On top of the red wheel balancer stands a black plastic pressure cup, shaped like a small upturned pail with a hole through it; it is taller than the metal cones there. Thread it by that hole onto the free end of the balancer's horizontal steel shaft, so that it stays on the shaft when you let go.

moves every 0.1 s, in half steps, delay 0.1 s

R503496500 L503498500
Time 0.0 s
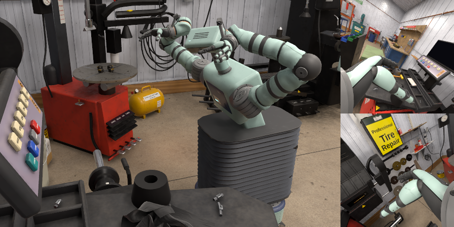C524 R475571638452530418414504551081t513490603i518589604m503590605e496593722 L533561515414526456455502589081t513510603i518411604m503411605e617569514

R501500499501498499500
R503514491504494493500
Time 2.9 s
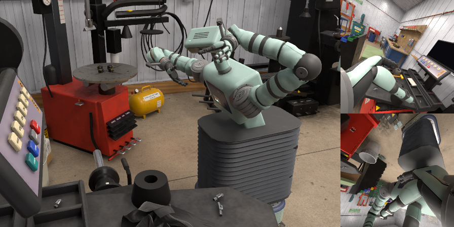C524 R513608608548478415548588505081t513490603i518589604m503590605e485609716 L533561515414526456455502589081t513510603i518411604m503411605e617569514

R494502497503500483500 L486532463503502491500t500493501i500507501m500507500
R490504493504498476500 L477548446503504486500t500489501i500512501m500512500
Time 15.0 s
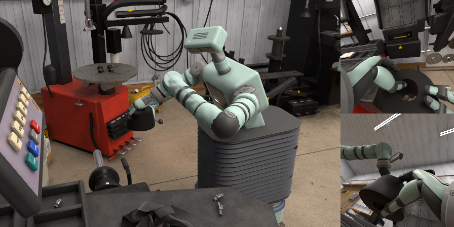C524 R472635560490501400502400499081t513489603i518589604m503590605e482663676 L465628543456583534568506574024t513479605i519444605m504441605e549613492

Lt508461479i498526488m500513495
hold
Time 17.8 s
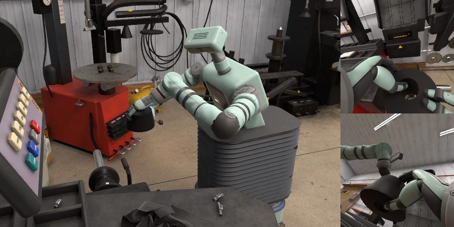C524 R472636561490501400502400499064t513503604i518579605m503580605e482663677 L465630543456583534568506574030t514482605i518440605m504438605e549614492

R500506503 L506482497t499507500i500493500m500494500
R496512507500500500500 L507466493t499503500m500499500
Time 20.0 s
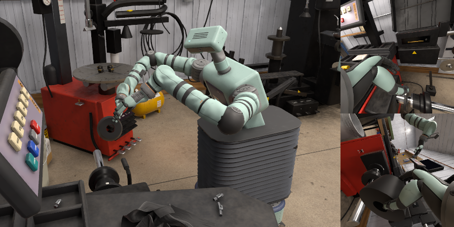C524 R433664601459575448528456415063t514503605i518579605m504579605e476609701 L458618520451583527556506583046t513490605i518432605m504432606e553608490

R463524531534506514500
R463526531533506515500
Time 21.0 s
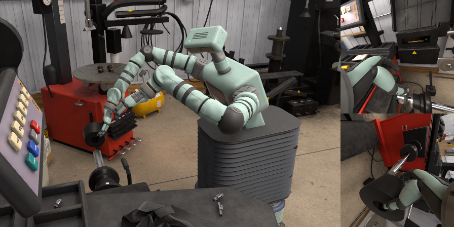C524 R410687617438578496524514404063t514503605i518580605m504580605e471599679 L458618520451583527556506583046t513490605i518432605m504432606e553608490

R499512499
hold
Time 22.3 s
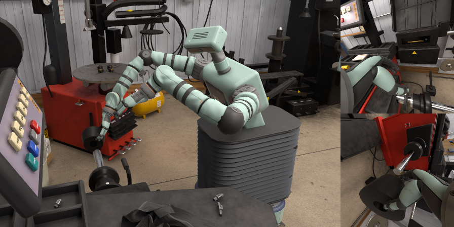C524 R408691617438578497523515404063t513504604i519579605m505580605e470603678 L458618520451583527556506583046t513490605i518432605m504432606e553608490

hold
R520504480
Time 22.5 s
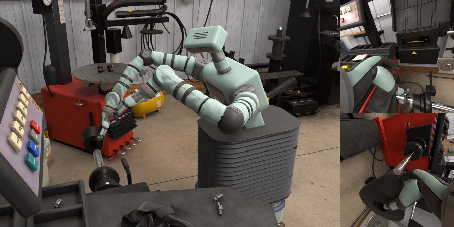C524 R408691617438578497523515404063t514504605i518580605m505580605e470603678 L458618520451583527556506583046t513490605i518432605m504432606e553608490

R534510460499500501500
R534508455
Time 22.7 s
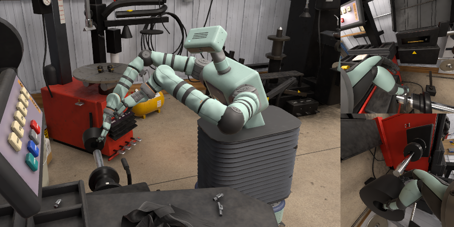C524 R411692614438578497523514404063t514504605i518580605m504580605e470604677 L458618520451583527556506583046t513490605i518432605m504432606e553608490

R527504456499500501500
R520500466
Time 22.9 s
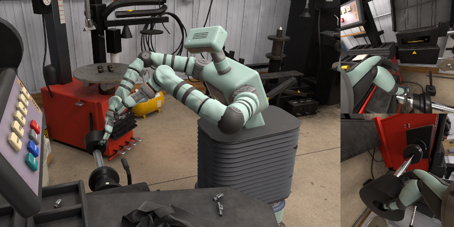C524 R414694609438578497523514404063t514504605i518580605m504580605e469605675 L458618520451583527556506583046t513490605i518432605m504432606e553608490

R514496474499500501500
R510492482
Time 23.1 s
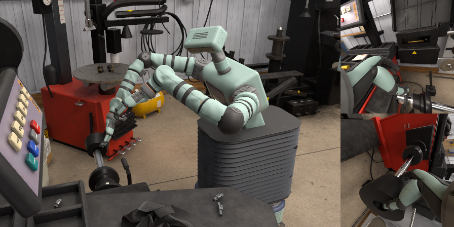C524 R415694605437578497522514404063t514504605i518580605m504580605e469605672 L458618520451583527556506583046t513490605i518432605m504432606e553608490

R508494489
R506494494
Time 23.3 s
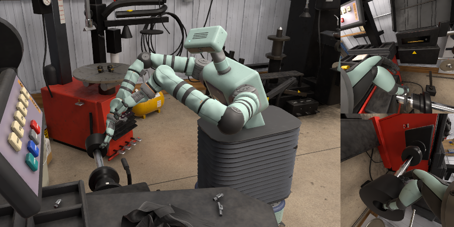C524 R416694603437578496522514403063t514504605i518580605m504580605e469605671 L458618520451583527556506583046t513490605i518432605m504432606e553608490

R504496496t500543489
R501496496
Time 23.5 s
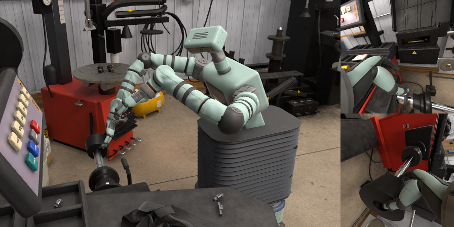C524 R416694602437578496522514403063t514504605i518580605m504580605e469605670 L458618520451583527556506583046t513490605i518432605m504432606e553608490

R501498496
R501498496
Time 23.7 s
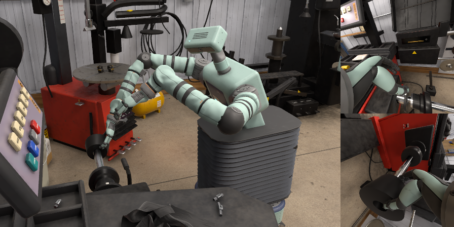C524 R416694602437578496522514403063t514504605i518580605m504580605e469606670 L458618520451583527556506583046t513490605i518432605m504432606e553608490

R501498496
R501498496
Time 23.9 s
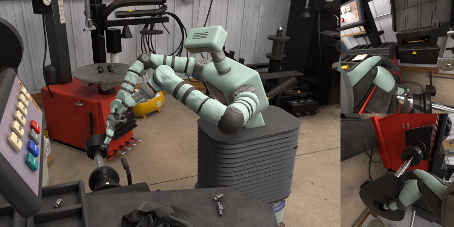C524 R416695601437578496522514403063t514504604i518580605m504580605e469606669 L458618520451583527556506583046t513490605i518432605m504432606e553608490

R503496497497498500500
R503496500493494499500
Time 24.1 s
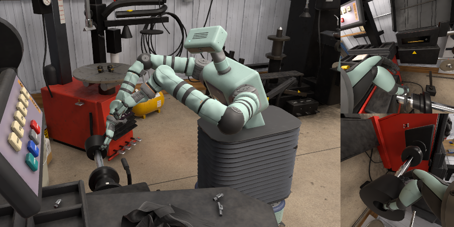C524 R416695600437578496523513404063t514504604i518580605m504580605e469606668 L458617520451583527556506583046t513490605i518432605m504432606e553608490

R500496503491492497500 L501496501
hold
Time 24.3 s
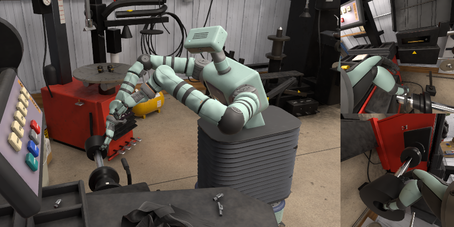C524 R416695600439578492525510404063t514504604i518580605m504580605e469608670 L458618520451583527556506582046t513490605i518432605m504432606e553608490

hold
R503494500499500501500
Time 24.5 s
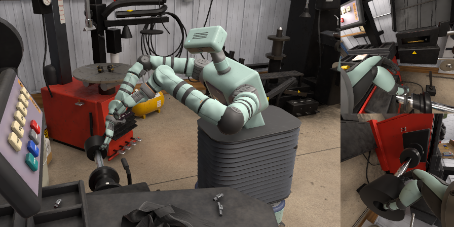C524 R416695600439579490527509404063t514504604i518580605m504580605e468609671 L457618520451583527556506583046t513490605i518432605m504432606e553608490

hold
hold
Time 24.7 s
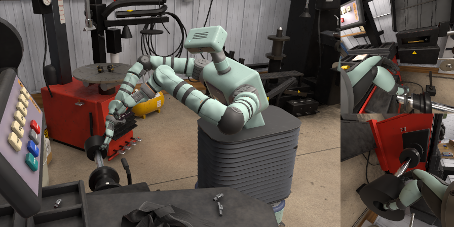C524 R416695600439579490527508404063t514504604i518580605m504580605e468609672 L458617520451583527556506583046t513490605i518432605m504432606e553608490

R503494500496494499500
R501494499490490496500
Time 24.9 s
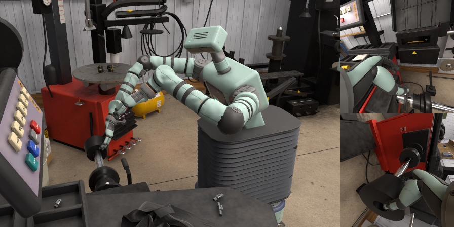C524 R416695600439579489527508404063t514504604i518580605m504580605e468610672 L458617520451583527556506583046t513490605i518432605m504432606e553608490

R501496493489490497500
R507496487490490499500
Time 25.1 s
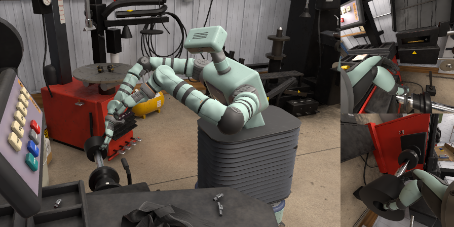C524 R416695599441579484531503405063t514504604i518580605m504580605e468612673 L457618520451583527556506582046t513490605i518432605m504432606e553608490

R511494474492494500500
R515494465493496499500
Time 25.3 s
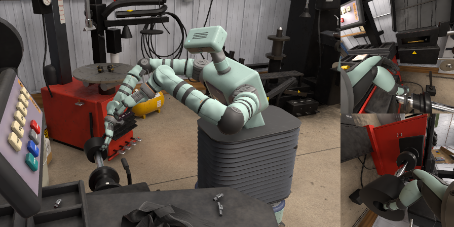C524 R416696597442579479535500406063t514504604i518580605m504580605e468614674 L457618520451583527556506583046t513490605i518432605m504432606e553608490

R520494455
R521492450
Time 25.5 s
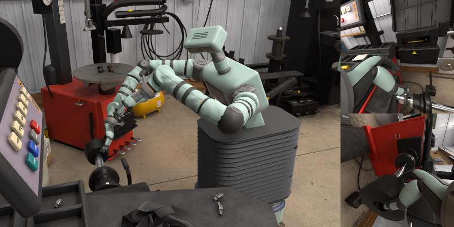C524 R418696593443579477536498407063t514504604i518580605m504580605e468616672 L457617520451583527556506583046t513490605i518432605m504432606e553608490

R521494450
R521494453
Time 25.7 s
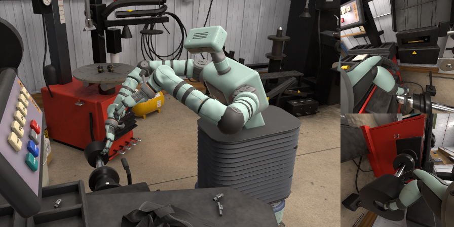C524 R420696587443579477536498407063t514504604i518580605m504580605e468616668 L457618520451583527556506583046t513490605i518432605m504432606e553608490

R517492466
R511492477
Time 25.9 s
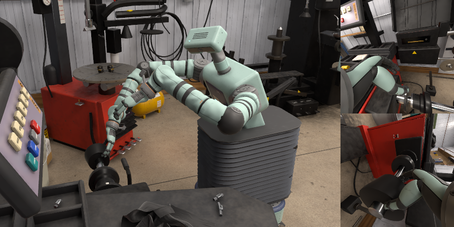C524 R422696582443579477536498407063t514504604i518580605m504580605e468616664 L458618520451583527556506583046t513490605i518432605m504432606e553608490

hold
hold
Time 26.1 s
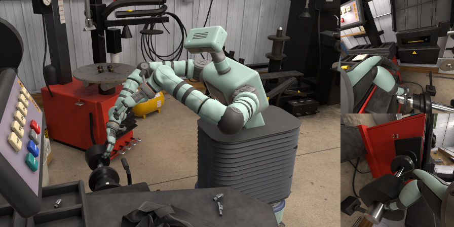C524 R422696580443579477536498407063t514504604i518580605m504580605e468616662 L457618520451583527556506583046t513490605i518432605m504432606e553608490

R504494501
hold
Rt500533495i500479500m499487499
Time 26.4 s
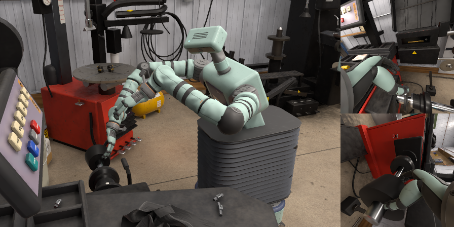C524 R422696580443579477536498407063t514504604i518580605m504580605e468616662 L458617520451583527556506583046t513490605i518432605m504432606e553608490

R503492503t500512500i500493501m500495500
Rt500499500i500501500m500501500
R506490503t500499500m500501500
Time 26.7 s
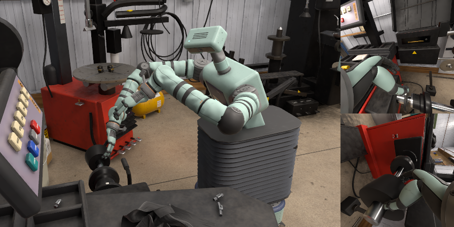C524 R422696580443579476536498407064t514503605i518580605m504580605e468616662 L458618520451583527556506583046t513490605i518432605m504432606e553608490

Rt499499500i500502500m500502500
R507490504t500499500i500502500m500502500
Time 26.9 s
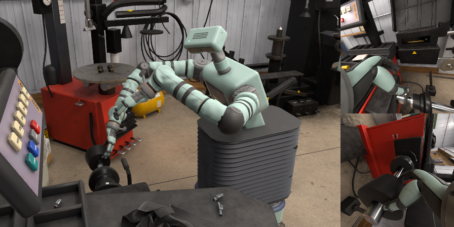C524 R423695580443579476536498407068t514501604i518581605m504581605e468616662 L458618520451583527556506583046t513490605i518432605m504432606e553608490

R509488506t500496499i500505500m500506500
R516478507t500488498i500507499m500507500
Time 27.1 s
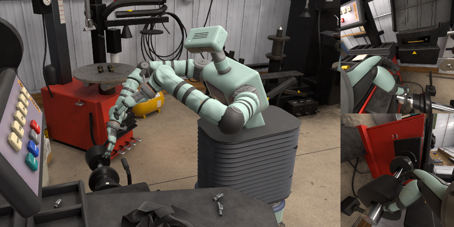C524 R423694580443579476536498407070t514500604i518582605m504582605e468615663 L458617520451583527556506583046t513490605i518432605m504432606e553608490

R524462510t499488498m499506500
R537440514t499492499i499502499
